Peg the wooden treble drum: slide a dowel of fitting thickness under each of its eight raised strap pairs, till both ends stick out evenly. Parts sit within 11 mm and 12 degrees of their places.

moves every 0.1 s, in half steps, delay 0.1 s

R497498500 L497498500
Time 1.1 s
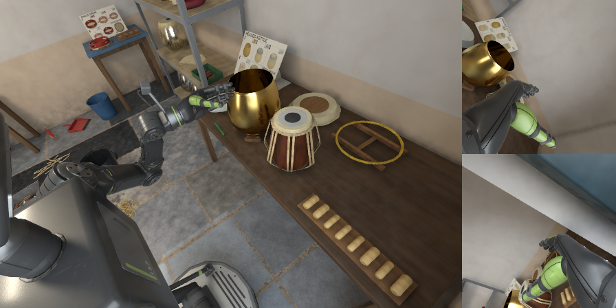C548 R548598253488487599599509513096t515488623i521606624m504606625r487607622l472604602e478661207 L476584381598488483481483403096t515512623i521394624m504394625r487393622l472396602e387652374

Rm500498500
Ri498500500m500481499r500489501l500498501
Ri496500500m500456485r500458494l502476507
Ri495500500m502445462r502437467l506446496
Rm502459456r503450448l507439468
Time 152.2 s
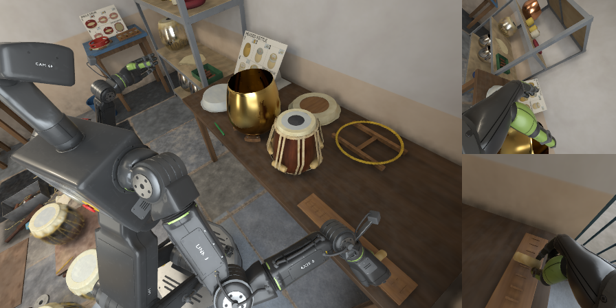C548 R568690299531589534550515415005t515533624i515563625m506544568r490540560l479540554e468649274 L400584463596488527525483405096t515512623i521394624m504394625r487393622l472396602e322652418

R424490585533510512500m500500497l500501498e465530516
R422492587538510513500m500500497r499501498e462536524
R422492587541510516500e461534528
R423490590542512517500e460536533
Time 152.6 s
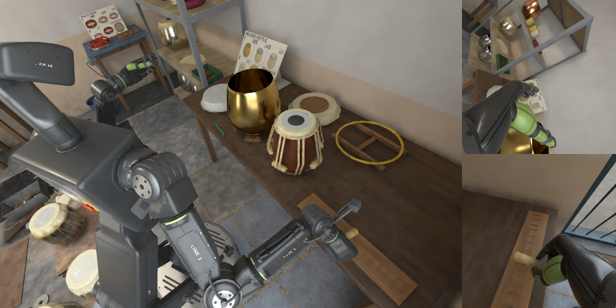C548 R551687317526580553541541419005t515533624i515563625m507544564r490541557l479541552e460656278 L400584463596488527525483405096t515512623i521394624m504394625r487393622l472396602e322652418

R426488589545512516500t503522492m500501499r500502499l500501499e458536539
R427486590547512518500e455536544
R426484592547512518500e451534548
R427480590545512516500e454522531
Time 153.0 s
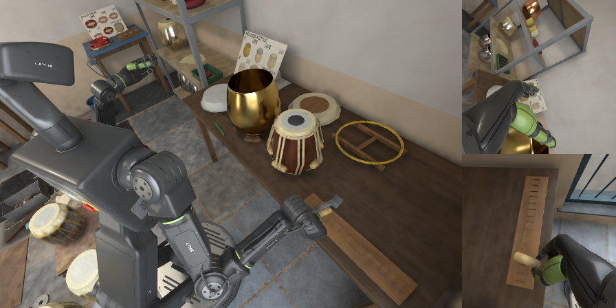C548 R536684337524562575528569434006t515533624i515563625m507545563r490543556l478542551e450664288 L400584463596488527525483405096t515512623i521394624m504394625r487393622l472396602e322652418

R427478588541512516500e464504498
R428476586539512514500e470496483
R430476583536510512500e477492478
R434476581533508512500e484490478
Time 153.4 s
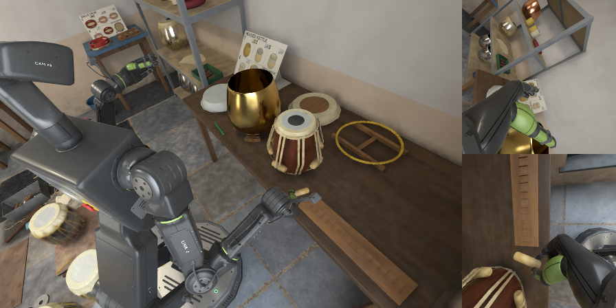C548 R520679356526540588514588456006t515533624i515563625m507545563r490543556l478542551e443664286 L400584463596488527525483405096t515512623i521394624m504394625r487393622l472396602e322652418

R443480572529506512500e490494487
R458482566524506508500e487506510
R470486560520506507500e486514529
R486488549518504506500
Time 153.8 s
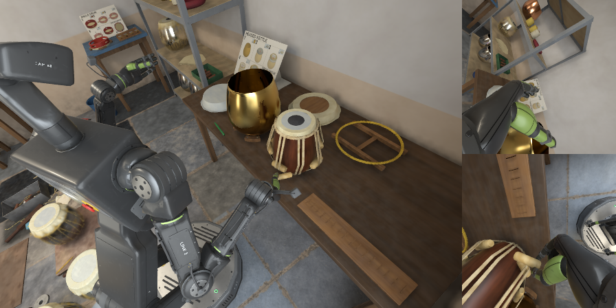C548 R509674372528524593506596473006t515533624i515563625m507545563r490543556l478542551e440665288 L399584463596488527525483405096t515512623i521394624m504394625r487393622l472396602e322652418

R501494536512502504500
R507498520508502503500
R506498509
hold
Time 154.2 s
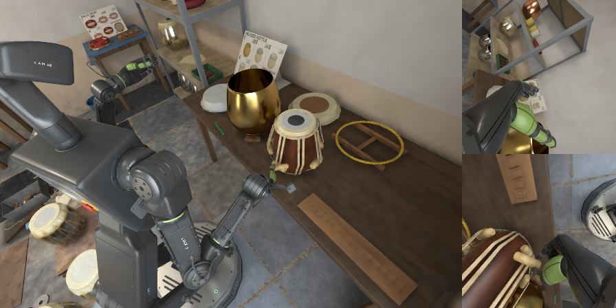C548 R509673378529517594502598481006t515533624i515563625m507545563r490543556l478542551e440666292 L399584464596488527525483405096t515512623i521394624m504394625r487393622l472396602e322652418

hold
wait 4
R500500497
hold
hold
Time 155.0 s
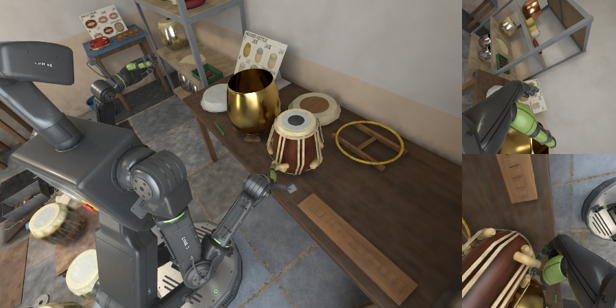C548 R510673378529517594502598481006t515533624i515563625m507545563r490543556l478542551e440666292 L399584464596488527525483405096t515512623i521394624m504394625r487393622l472396602e322652418

hold
R513500500500498497500
R526502502499496494500
R528502506
R524500508
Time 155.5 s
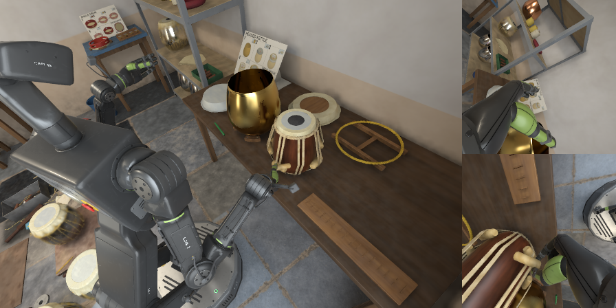C548 R513674379528517594505598481006t515533624i515563625m507545563r490543556l478542551e444666292 L399584464596488527525483405096t515512623i521394624m504394625r487393622l472396602e322652418

R522500507500504500500
R521500506500506500500
R522498504500508500500
R526498502500508500500
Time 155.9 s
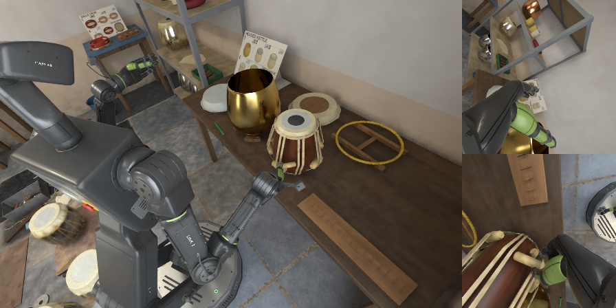C548 R518674380531517594504598481006t515533624i515563625m507545563r490543556l478542551e447667295 L400584464596488527525483405096t515512623i521394624m504394625r487393622l472396602e322652418

R529500502500510500500
R530502503500510500500
R530502503500510500500
R530500500498508499500
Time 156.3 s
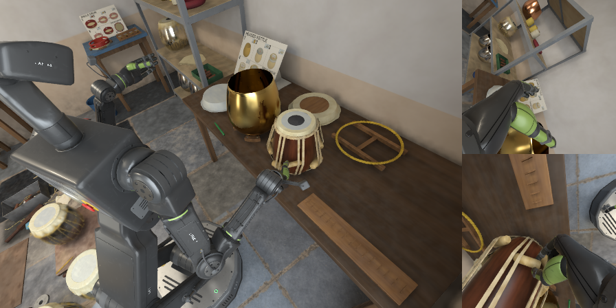C548 R524674381537517591503598481006t514533624i515563625m507545563r490543556l478542551e449668299 L399584464596488527525483405096t515512623i521394624m504394625r487393622l472396602e322652418

R526500499
R517500498
R510500497
hold
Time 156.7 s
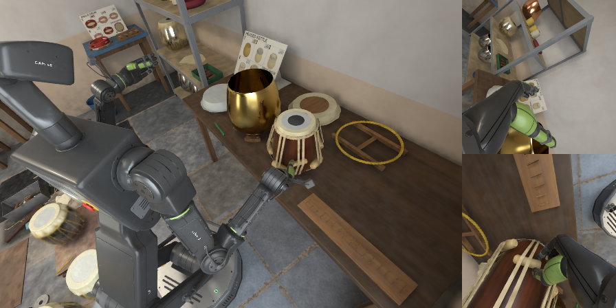C548 R529675381539517590503598480006t513533624i515562625m507545563r490543556l478542551e452668301 L399584464596488527525483405096t515512623i521394624m504394625r487393622l472396602e322652418

Rt507522492i504480493
R500500493500500500500
hold
hold
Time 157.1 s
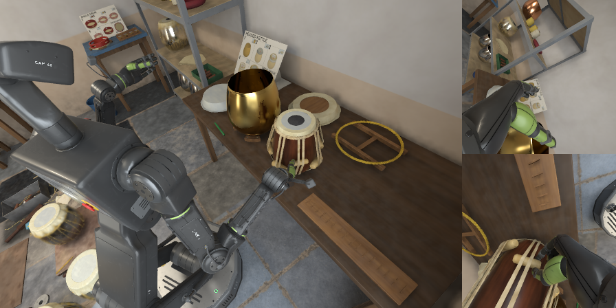C548 R529675382539517591503598480006t514533624i517562625m507545563r490543556l478542551e452668301 L399584464596488527525483405096t515512623i521394624m504394625r487393622l472396602e322652418

hold
Rt503512497i500489497
R502498494t500501500i499500500
Rt500498500i500502500
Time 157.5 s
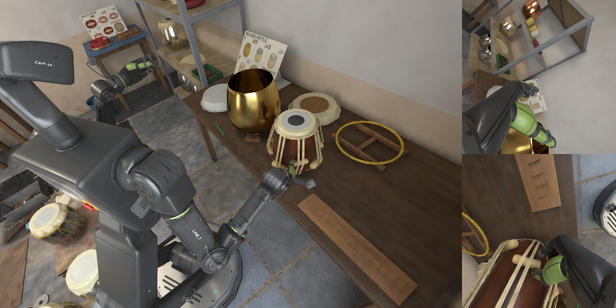C548 R529675381539517590503598480007t513531625i516563626m507545563r490543556l478542551e452668301 L399584464596488527525483405096t515512623i521394624m504394625r487393622l472396602e322652418

Rt501496500i501504500
Rt501490500i501509500m500499503r500499502l500499501
Rt501491500i499507500m500499507r500496504l500500503
R497498500t501495500m500498507r500499505l500499503
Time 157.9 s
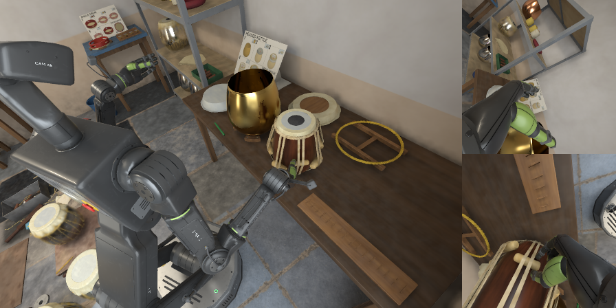C548 R530675381539517590503598480019t514523625i517571626m507544566r490542558l478541552e452668301 L400584463596488527525483405096t515512623i521394624m504394625r487393622l472396602e322652418

Rm500500506r500499503l501497504
Ri499500500m500500505r500501504l501498505
hold
R495498496r500501503
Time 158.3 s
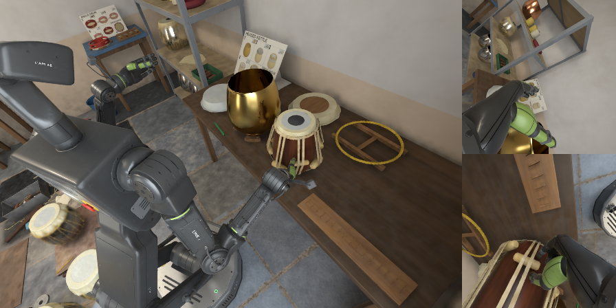C548 R529675381539517590503598480020t515522625i515572626m507543573r490541563l479539558e452668301 L400584464596488527525483405096t515512623i521394624m504394625r487393622l472396602e322652418

R492498491r500500502l500500502e495498486
R483496482
R473494472r500499501
R469482462r500499501
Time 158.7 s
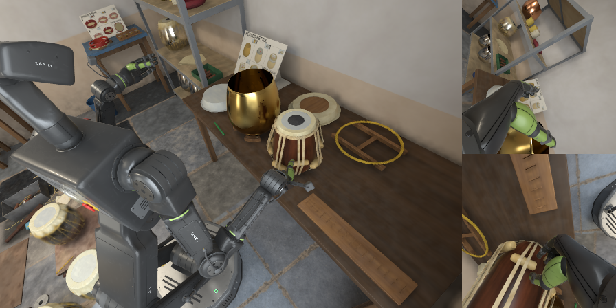C548 R526674377539517590503598480020t515522625i515572626m507543574r490541565l478539560e449667297 L400584464596488527525483405096t515512623i521394624m504394625r487393622l472396602e322652418

R474462448
R488442443
R501430446e518480459
R507430450
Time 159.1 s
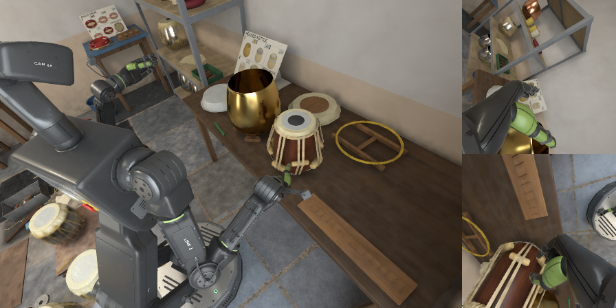C548 R523663366539517590503598480020t515522625i515572626m507543574r490540566l478539560e448664289 L399584463596488527525483405096t515512623i521394624m504394625r487393622l472396602e322652418

R505438456
R501452466
R498466476
R498478483
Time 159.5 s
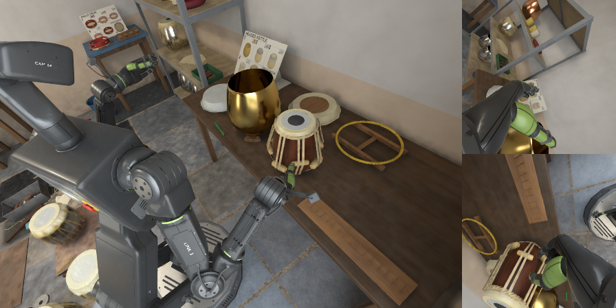C548 R523653358539517590503598480020t515522625i515572626m507543574r490540566l478539560e451661284 L400584463596488527525483405096t515512623i521394624m504394625r487393622l472396602e322652418

hold
hold
hold
hold
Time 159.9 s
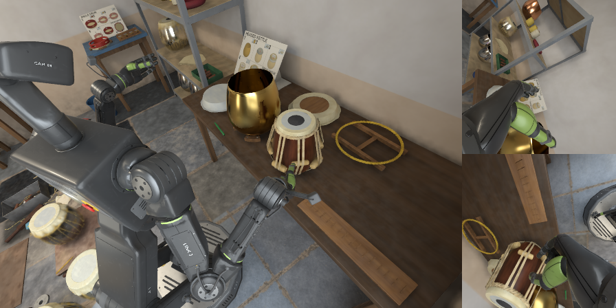C548 R523652357539517591503598480020t515522625i515572626m507543574r490540566l478539560e452661283 L400584463596488527525483405096t515512623i521394624m504394625r487393622l472396602e322652418

hold
hold
hold
hold
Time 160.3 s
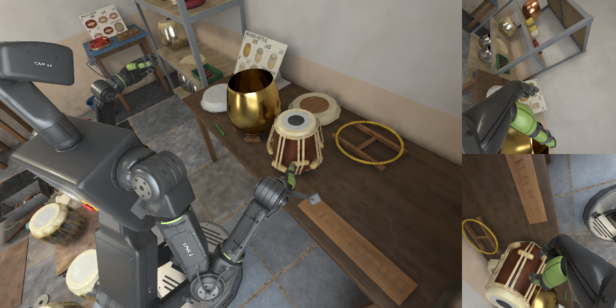C548 R523652357539517591503598480020t515522625i515572626m507543574r490540566l478539560e451661283 L400584463596488527525483405096t515512623i521394624m504394625r487393622l472396602e322652418

hold
hold
hold
hold
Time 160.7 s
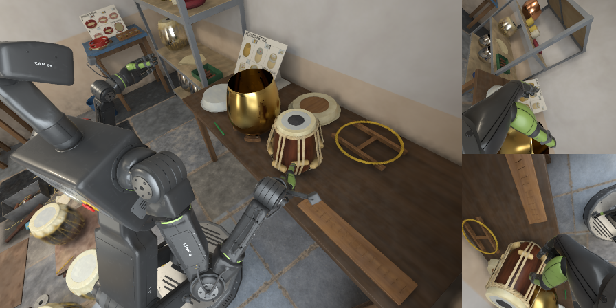C548 R523652357539517591503598480020t515522625i515572626m507543574r490540566l478539560e451661283 L400584463596488527525483405096t515512623i521394624m504394625r487393622l472396602e322652418

done
